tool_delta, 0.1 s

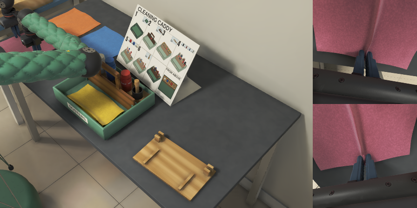R -611 1113 1424, 0 100 0, 73 0 68, 7. L -765 1113 1585, 0 100 0, -73 0 -68, 6. Base. Camera 1929, 0 72 69, 100 0 0

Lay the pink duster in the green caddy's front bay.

R500500503500500500501 L500500502500500500494 B500500500
